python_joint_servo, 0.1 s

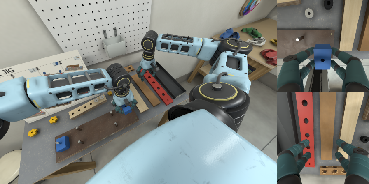R joints 63 82 -67 113 85 -88 -50, 412 -373 121, 0 0 -100, 16 99 0, 63, tips 19 -40 131, 19 40 131, -19 40 131, -19 -39 131. L joints 101 -12 -104 88 -79 74 -5, 322 -144 118, 0 0 -100, -22 -98 0, 33, tips 19 24 131, 19 -25 131, -19 -25 131, -19 24 131. Torso joints 687. Base. Camera 108 -49 576, 43 -37 -82, -64 -76 0
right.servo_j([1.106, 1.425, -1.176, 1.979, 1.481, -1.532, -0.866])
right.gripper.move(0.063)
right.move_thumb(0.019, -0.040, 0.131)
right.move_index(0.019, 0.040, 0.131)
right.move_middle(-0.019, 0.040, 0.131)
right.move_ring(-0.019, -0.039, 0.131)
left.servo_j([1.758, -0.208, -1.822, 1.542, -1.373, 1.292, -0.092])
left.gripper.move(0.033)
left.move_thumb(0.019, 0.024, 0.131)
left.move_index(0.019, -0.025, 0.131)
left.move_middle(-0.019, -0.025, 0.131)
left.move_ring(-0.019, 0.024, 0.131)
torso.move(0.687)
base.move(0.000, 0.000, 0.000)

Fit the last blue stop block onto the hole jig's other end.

right.move_ring(-0.019, -0.040, 0.131)
left.servo_j([1.748, -0.212, -1.835, 1.541, -1.382, 1.281, -0.088])
left.gripper.move(0.018)
left.move_thumb(0.019, 0.013, 0.127)
left.move_index(0.019, -0.008, 0.125)
left.move_middle(-0.019, -0.007, 0.126)
left.move_ring(-0.019, 0.008, 0.126)
